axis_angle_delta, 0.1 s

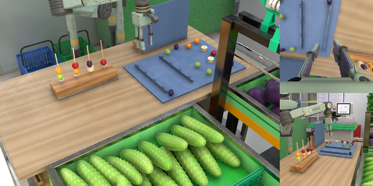R 655 133 187, 10 4 -99, 44 -90 1, 42. Base. Camera 1928 -240 934, -76 21 -61, 27 96 -1

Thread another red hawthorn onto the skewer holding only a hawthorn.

position: 0.9 6.7 -2.0; rotation: 0.58 -0.82 0.00 3.4
base: 0.0 0.0 0.0
